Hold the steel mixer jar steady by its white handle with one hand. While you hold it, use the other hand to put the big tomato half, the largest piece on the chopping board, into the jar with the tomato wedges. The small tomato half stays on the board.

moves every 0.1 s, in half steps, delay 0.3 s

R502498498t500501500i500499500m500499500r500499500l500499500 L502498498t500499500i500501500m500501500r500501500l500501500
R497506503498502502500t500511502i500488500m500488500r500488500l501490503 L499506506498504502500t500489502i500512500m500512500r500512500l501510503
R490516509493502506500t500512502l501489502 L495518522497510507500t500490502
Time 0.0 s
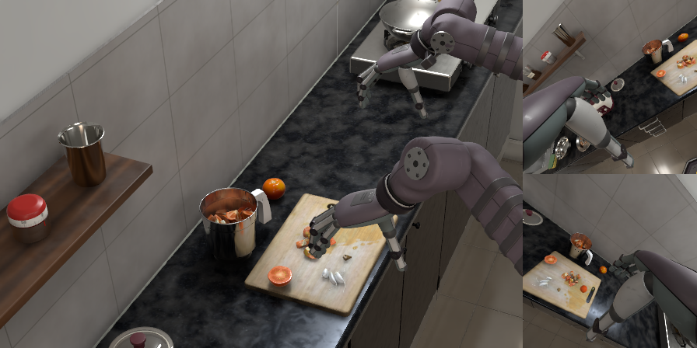C536 R560739638500600500411500545114t515476637i521609641m504609641r487610636l472611618e656713579 L530731514500600500589500455114t515524637i521391641m504391640r487390636l472389618e604710430

R482532519488504509500t500516501i500489500m500488500r500488500l500485501 L489534541495518513500t500491501i500511500m500512500r500512500l500508501
R474544529482506512500t500514500i500488500m500488500r500488500l500488500 L483548559494526518500t500494500m500505500r500505500l500504500
R467554534479508515500t500512500i500488500m500488500r500488500l500488500 L477558573492532520500t500495501i500502500m500501500r500504500l500504500
R461562537477508517500t500505500i500488500m500488500r500488500l500495500 L475566581491536523500t500484502i500508500m500504500
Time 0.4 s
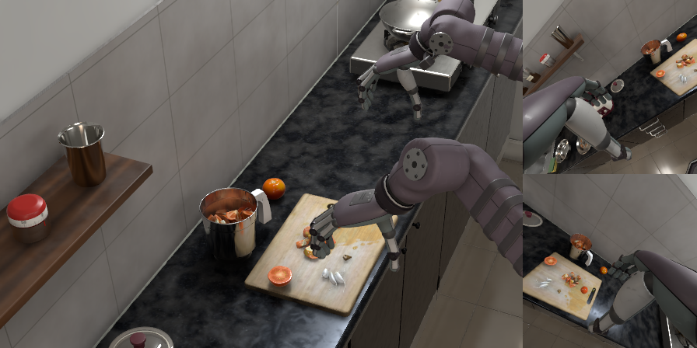C536 R558741639498600498411500546096t515487639i521598641m504598641r487599636l473600621e656713580 L529732516498600499588501452098t515515639i521402641m504402640r487401636l473399621e603710430

R459566538476510520500t500504500i500495500m500495500r500495500l500495500 L474572584491538525500t500499500i500502500m500502500r500501500
R457568538476510520500t500504500i500495500m500495500r500495500l500497500 L474574586492540526500m500501500
R458568540474510520500t500509500i500496499m500498499r500498500l500497500 L474574586492540526500i500497500
R458570540474510520500t500502500i500498500m500498500r500498500 L472574586492540526500
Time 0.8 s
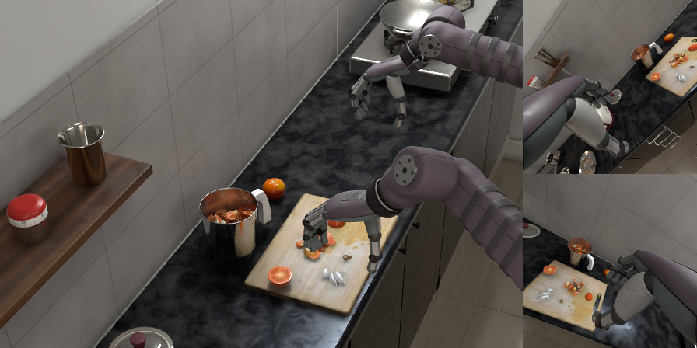C536 R552750644490598486413498549069t515500639i521584641m504584641r488584636l473587621e652716584 L525742528485599495577508436080t515503641i521409641m504407641r488406636l473403621e600709434

R456570541474510520500t500509500i500494499m500497499 L472574586492540526500t500501500
R455570539476510520500t500498500i500499500m500500501 L472574584492540526500
R455568537476510520500t500497500i500501500 L474574584492540526500
R455568537476510520500 L474576584492540526500
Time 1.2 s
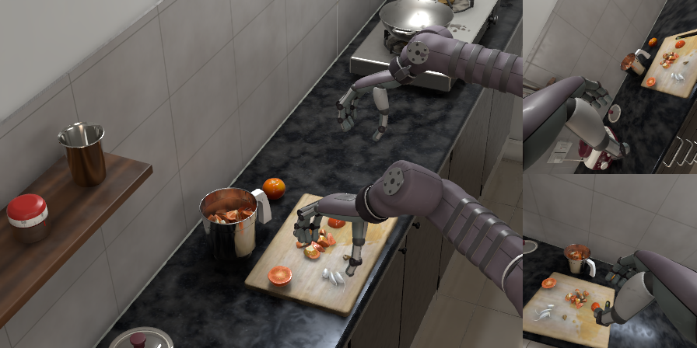C536 R543762651477593472417496555059t515506640i521580640m504581640r488582636l473584621e648721591 L519755543469595495558514420087t515509640i521407641m504406641r488406636l473403621e595709441

R453568535474510520500 L471576582492540526500
R451568536474510520500 L471576582492540526500
R450568534476510520500 L471576580491540525500
R447566530476508520500 L471576580491540525500
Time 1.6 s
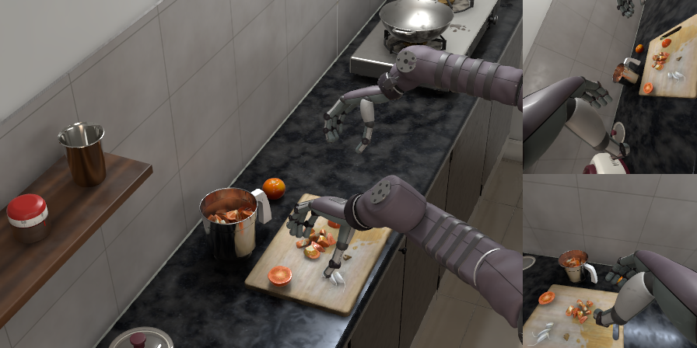C536 R535774657465585460420496560061t515504640i521580640m504581641r488581636l473584621e642728600 L513767558454589498535516408088t515509640i521407641m504406641r488406636l473403621e588710450

R447566528476510520500 L471578578492540526500
R443566527474510520500 L473580578492540526500
R442564525474510520500 L472582576491540525500
R440564524474510520500 L470582576491540525500
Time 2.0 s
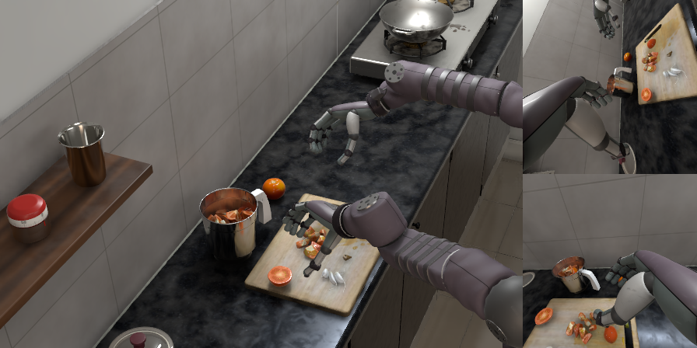C536 R525785662454574450424496565061t515504640i521580640m504581641r488581636l473584621e637738608 L507780573442581505510514402088t515509640i521407641m504406640r488406636l473403621e580713460

R437560520476510520500 L468582575492540526500
R432558517476510520500 L468580575492540526500
R433550513479508515500 L469576571495534522500
R439544510486506511500 L472570566497522515500
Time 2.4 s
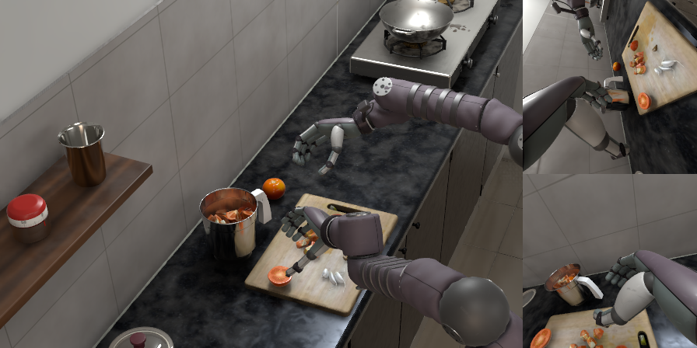C536 R514796667443559443428498569061t515504640i521580640m504581641r488581636l473584621e630752615 L502794587433572515485507401088t515509640i521407641m504406640r488406636l473403621e566721470

R448534506 L476560557500512508500
R459524501 L482546545
R475516499 L488530529500502502500
R489506496500500500500 L495514513
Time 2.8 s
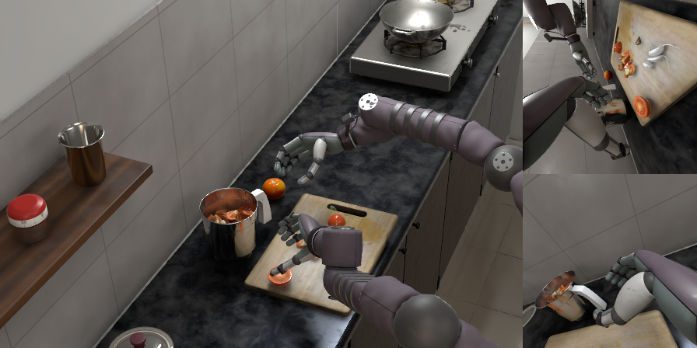C536 R503804669436548439431500572061t515504640i521580640m504581641r488581636l473584621e619767617 L497807600428565525468501405088t515509640i521407641m504406641r488406636l473403621e551736477

R497500497
L500498498
hold
hold
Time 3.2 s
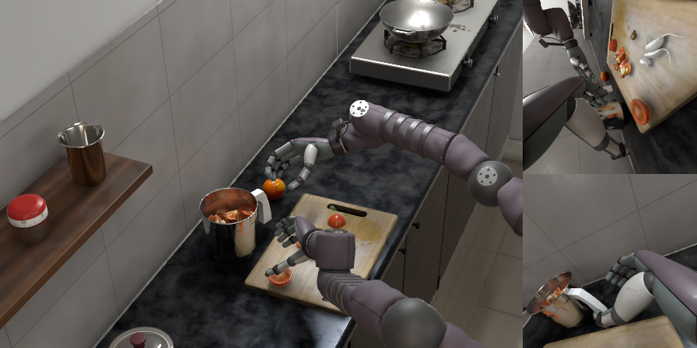C536 R498807670436547439431500573061t515504640i521580640m504581641r488581636l473584621e611775615 L495813606428564526466500406088t515509640i521407641m504406641r488406636l473403621e548744483

hold
hold
L501496496
hold
hold
L501496496
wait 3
R490506482t500504500i500495500m500494499r500495500l500495500 L504516499t500495500i500505500m500505500r500505500l500506500
R478514466 L506536501l500509500
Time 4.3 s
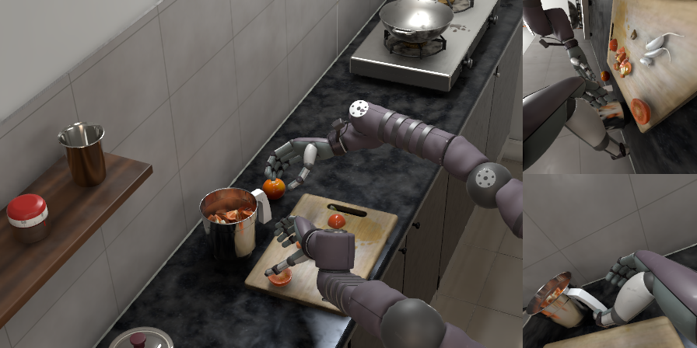C536 R498807670436547439431500573061t515504640i521580640m504581641r488581636l473584621e610776614 L495812605428564526466500406088t515509640i521407641m504406640r488406636l473403621e547744482

R465522453t500504500m500495500r500495500l500495500 L506556501i500505500m500505500r500505500l500504500
R460526450i500496500m500495500r500495500l500495500 L506562501t500496500i500505500m500505500r500505500l500504500
R463526455t500502500i500496500m500495500r500495500l500495500 L504558501i500501500m500501500e463562498
R466522460t500502500i500496500m500495500r500495500l500495500 L504550501t500491501i500504500m500502500e466560495
R475516471t500503500i500496500m500495500r500495500l500495500 L502538498t500498500i500502500e474548496
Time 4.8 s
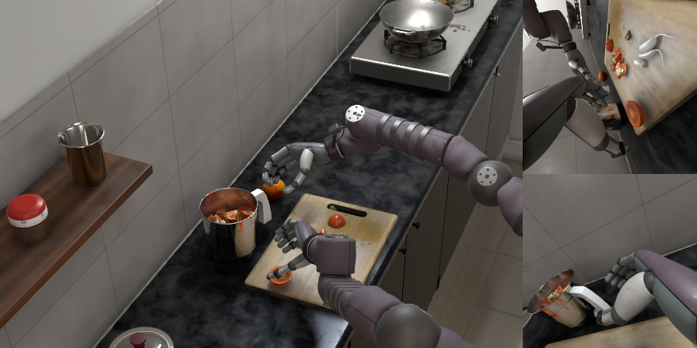C536 R495809666436547439431500573053t515507640i521575640m504575640r488577636l473579621e611775614 L495817606428564526466500406078t515505640i521412641m504411641r488411636l473411621e545748482

R483510477t500503500i500496500m500495500r500495500l500495500 L502526498t500492500i500506499m500504499e483534498
R493504487t500504500i500496500m500495500r500495500l500495500 Lt500499500i500502500m500501500
R498500492t500504500i500496500m500495500r500495500l500495500 Lt500503499i500499500m500501500
Rt499505500i500496500m500495500r500495500l500495500
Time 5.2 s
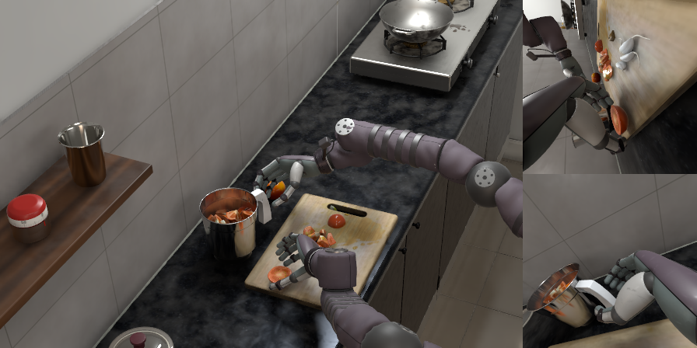C536 R489813660436547439431500573044t515510640i521570640m504569640r488570636l473573621e609775613 L496827606428564526466500406068t515498640i521416641m504414641r488415636l473413621e539757482

Rt499505500i500496500m500495500r500495500l500495500 Lt500503500
Rt500505500i500496500m500495500r500495500l500495500
Rt500505500i500496500m500495500r500495500l500495500
Rt500505500i500496500m500495500r500495500l500495500
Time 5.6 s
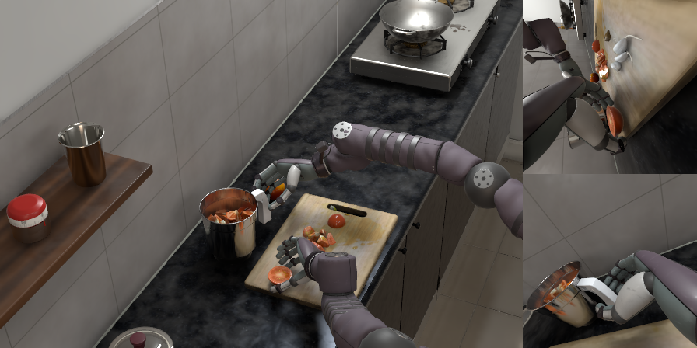C536 R488814659436547439431500573034t515515640i521565640m504563640r488564636l473566621e609775613 L496828606428564526466500406068t515499639i521417641m504416640r488415636l473413621e538759481

Rt500505500i500496500m500500499r500495500l500495500
R503494493t500505500i500496500m500501500r500495500l500495500
Rt500505500i500496500m500502500r500499500l500495500
Rt500501500i500496500l500495500
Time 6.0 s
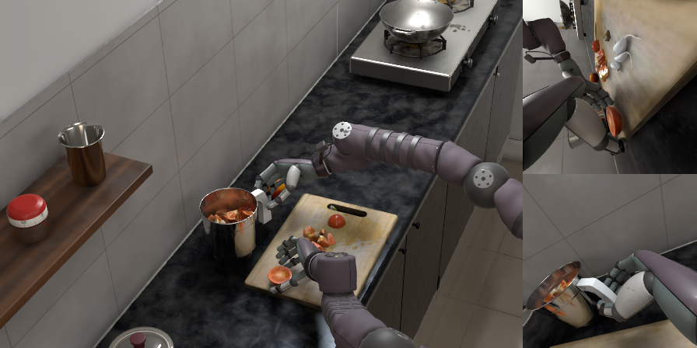C536 R487814659436547439431500573022t515521640i521560640m504557641r488557636l473560621e609775613 L496828606428564526466500406069t515500640i521416640m504416640r488415636l473413621e538759481

R503496495i500495500l500495500
Rt501507498i500498499m500498499r500498499l500501500
Rt502516496i499495497m500496498r500497499
Rt502523494i499492496m500494498
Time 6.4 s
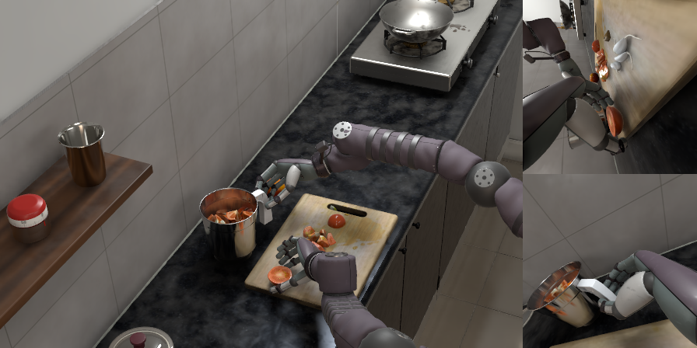C536 R488814658436547439431500573018t514524640i521556641m504558641r487556637l473553621e609774613 L496828606428564526466500406069t515500640i521416640m504416640r488415636l473413621e538759481

Rt502521494i499491496r501496499 Lt500495500i500505500m500505500r500505500l500504500
Ri499490496r501496498
Rr501495498 Li500505500m500505500r500505500l500504500
Lt500498500i500505500m500505500r500505500l500504500
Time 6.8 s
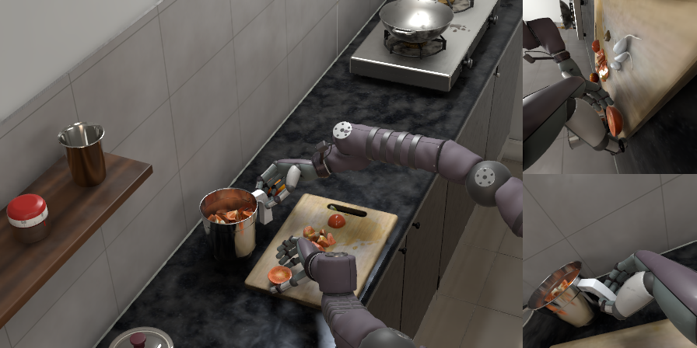C536 R488814658436547439431500573014t515526639i521556640m504556640r487555636l473554621e609774613 L496828606428564526466500406069t515500640i521416640m504416640r488415636l473413621e538759481

Rr500496498 Lt500498500i500505500m500505500r500505500l500504500
Lt500498500i500505500m500505500r500505500l500504500
Lt500497500i500505500m500505500r500505500l500504500
Lt500497500i500505500m500501500r500505500l500504500
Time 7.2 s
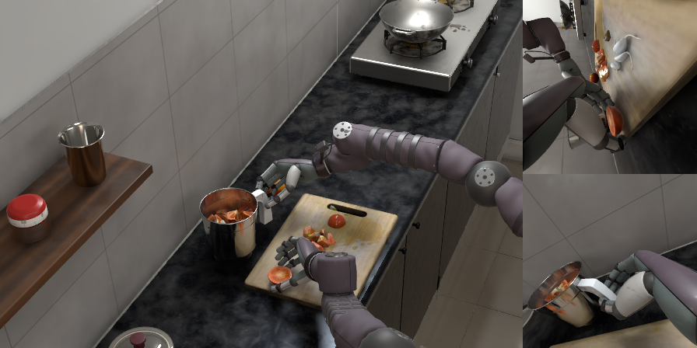C536 R488814658436547439431500572014t514527639i520555640m504556640r488555636l473554621e609774613 L496828606428564526466500406058t515495640i521422641m504422640r488421636l473418621e538759481

Lt500501500i500505500m500499500r500505500l500505500
Li500505500r500505500l500505500
Lt500496500i500501500m500502500r500504500l500506500
Lt500490499i500501499m500503499
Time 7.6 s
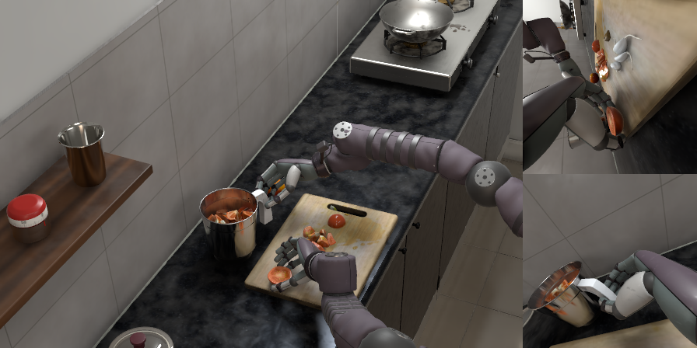C536 R488814658436547439431500572014t514527639i520555640m504556640r487555636l473554621e609774613 L496828606428564526466500406051t515493640i521429641m504426641r488428636l473423621e538759481

L499494496
L502486498t500492499i500504499m500504499r500502500l500502500
L500470498i500505499
L500454500i500506499
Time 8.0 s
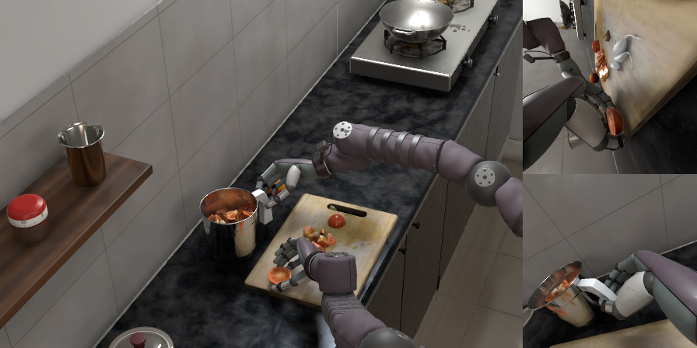C536 R488814658436547439431500572014t514527639i520555640m504556640r487555636l473554621e609774613 L496828606428564526466500406049t515493640i521430641m504426641r488433636l473430621e538759481

L497438503
L492430508
L489430513
L487440513
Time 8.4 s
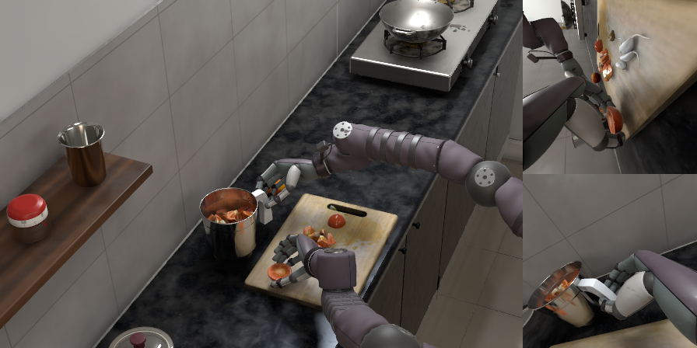C536 R488814658436547439431500572014t514527639i520555640m504556640r487555636l473554621e609774613 L496825606428564526466500406047t516490640i521430640m504426640r488435636l473432621e540756481

L491456512
L493472506
hold
hold
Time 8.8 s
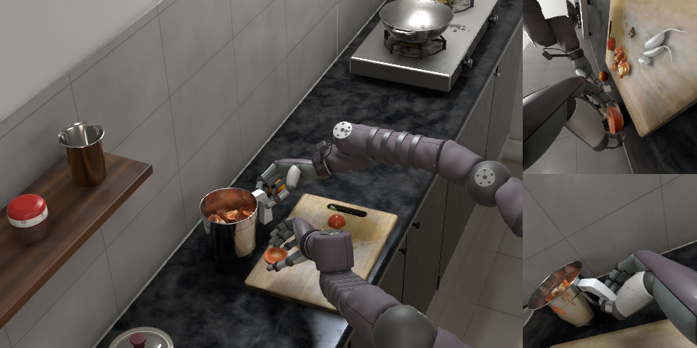C536 R488814658436547439431500573014t514527639i520555640m504556640r487555636l473554621e609774613 L494814608428564526466500406046t516490640i521431640m504427640r488435636l473432621e545748484

hold
L495482503503500505500
L490464510504500509500
Rt502519495i500490496m500495498 L486444520507498515500
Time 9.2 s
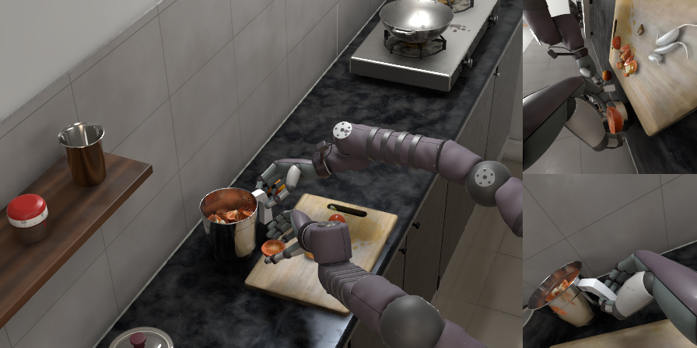C536 R488814658436547439431500573014t514527639i520555640m504556640r487555636l473554621e609774613 L493811610428564526466500406046t516490640i521431640m504427640r488435636l473432621e548745486

L485430526508498517500
L479420533511498520500
L472414539512500524500e509508529
L463422554512500528500
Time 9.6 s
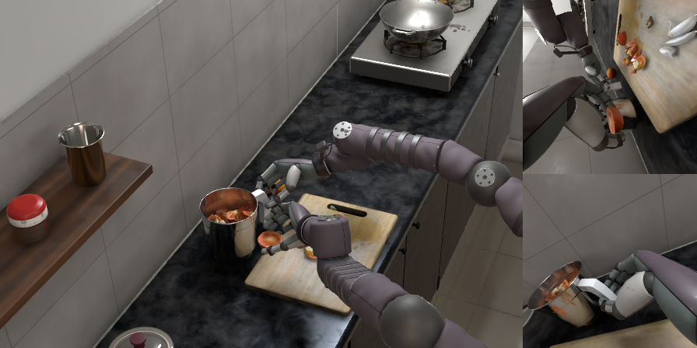C536 R488814658436547439431500573014t514527639i521555640m504556640r487555636l473554621e609774613 L491805612424559527466501406046t516490640i521431640m504427640r488435636l473432621e548745486

L451434566512498528500
L442464577512498528500
L434492579512498528500
L431522567511500522500
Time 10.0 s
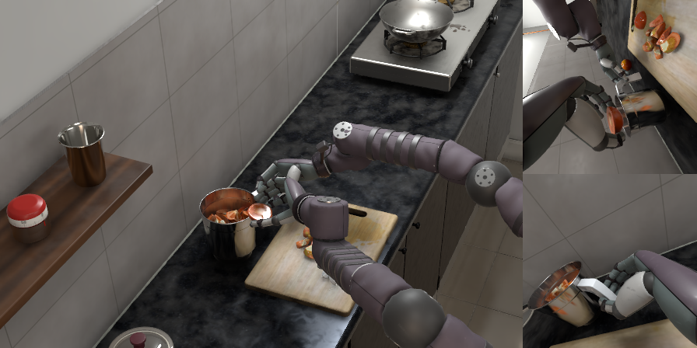C536 R488814658436547439431500573014t514527640i521555640m504556640r487555636l473554621e609774613 L485791620417547530467502406046t516490640i521431640m504427640r488435636l473432621e549746490

L433542550508500517500
L439550530
L449552520
L461544511
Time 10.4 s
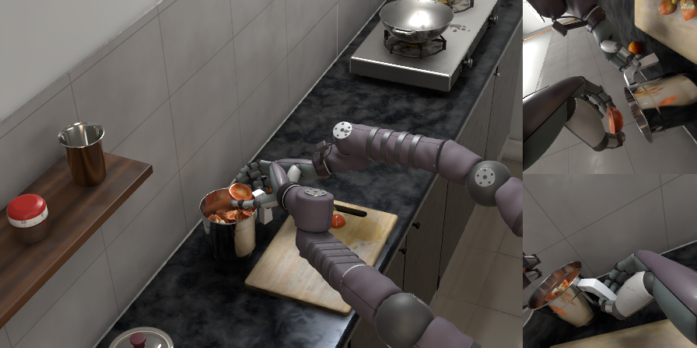C536 R488814658436547439431500573014t514527640i521555640m504556640r487555636l473554621e609774613 L474789633411533532467504406046t516490640i521431640m504427640r488435636l473432621e548762504

L473536508
L482524504
L488514501
hold
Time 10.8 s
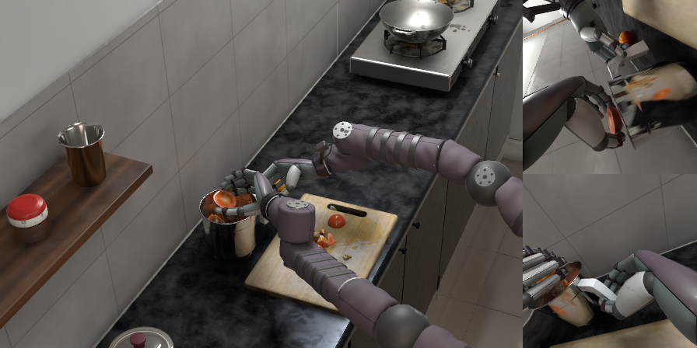C536 R488814658436547439431500573014t514527640i521555640m504556640r487555636l473554621e610774613 L465798638410530532467504406046t516490640i521431640m504427640r488435636l473432621e550778513

hold
R501496496 L503498495
hold
hold
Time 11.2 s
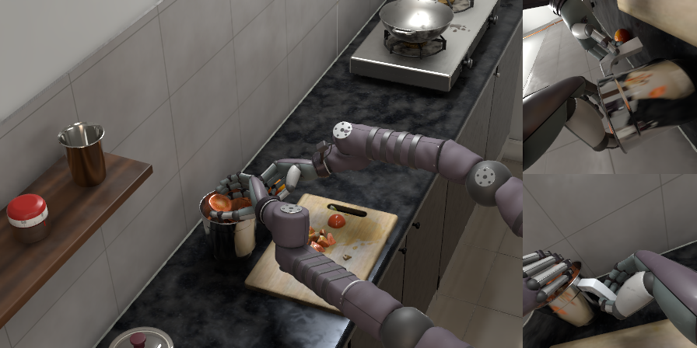C536 R488814658436547439431500573014t514527640i521555640m504556640r487555636l473554621e610774613 L462800639410530533467504406046t516490640i521431640m504427640r488435636l473432621e553785518

hold
hold
L503498495t500496500i499503500
L505498497t500499500i500501500m500501500
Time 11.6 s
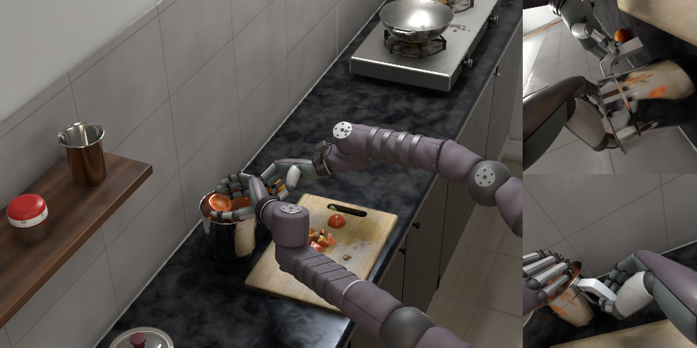C536 R488814658436547439431500573014t514527640i521555640m504556640r487555636l473554621e610774613 L462800639410530533467504406046t516490640i521431640m504427640r488435636l473432621e554785518

L506498499t500501500i500499500m500499500r500499500l500499500
L506496499t500503500i500497500m500496500r500496500l500496500
L506496499t500505500i500495500m500495500r500494500l500494500
Lt499509500i500488500m500491500r500484500l500484500
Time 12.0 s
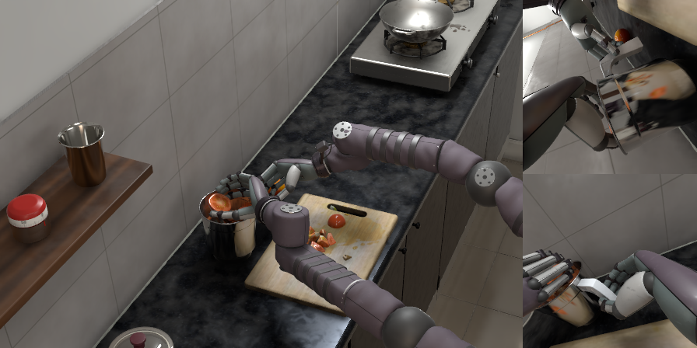C536 R488814658436547439431500573014t514527640i521555640m504556640r487555636l473554621e609774613 L463800639410530533467504406047t516491640i521430641m504427641r488435636l473432621e554785519

L509494494500498500500t499506500i500491500m500494500r500487500l500487500
L514486491t499502500m500497500r500490500l500491499
L524472486r500497500
L537458481
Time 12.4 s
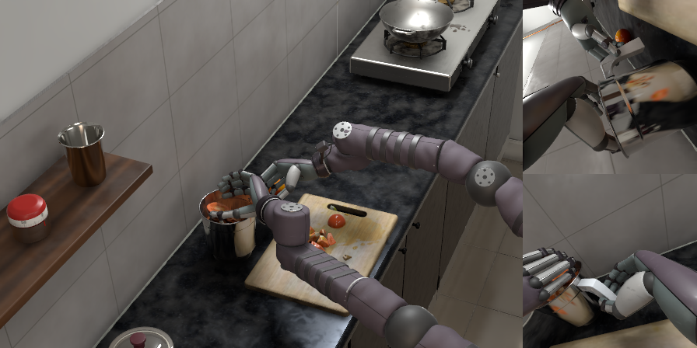C536 R488814658436547439431500573014t514527640i521555640m504556640r487555636l473554621e609774613 L463800640410530533467504406064t515499640i521421641m504419641r488423636l473420621e555786520

L550442474t500499500
L562432465
Rm501495497 L569430454
L575434440500502500500e483400416
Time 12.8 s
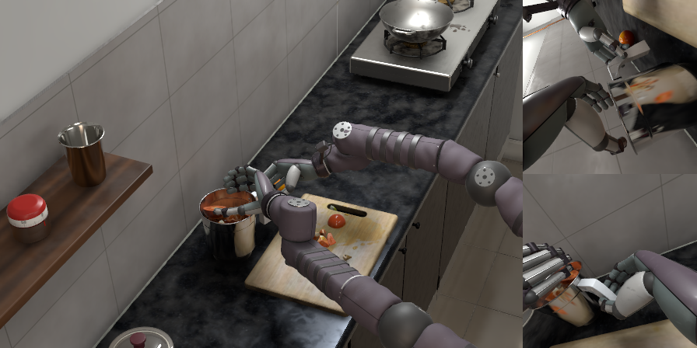C536 R488814658436547439431500573014t514527640i521555640m504556640r487555636l473554621e609774613 L467796638410530531468503405066t515499640i521418641m504418641r488417636l473415620e552779515

L574444428e488404410
L573452422e494412411
L567460423e500424418
L560468429e504436429
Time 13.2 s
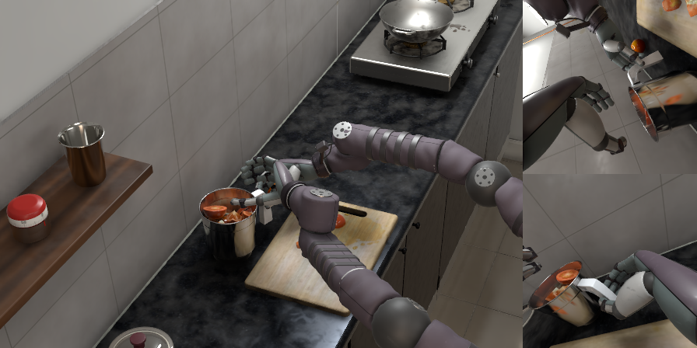C536 R488814658436547439431500572014t515527640i521555640m505556639r487555636l473554621e609774613 L478784631410529532468504405065t515498640i521418641m504418641r488417636l473415620e547762502

L548474442e508450445
L535482455e510464461
L522488472
hold
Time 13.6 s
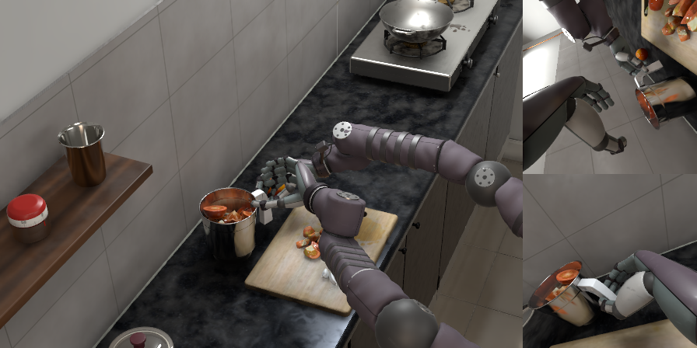C536 R488814658436547439431500572014t514527640i521555640m505556639r487555636l473554621e609774613 L489778619410529533467504406065t515498640i521418641m504418641r488417636l473415620e546748487

hold
hold
hold
R503496497t501510498i499495498m500497499r501498499
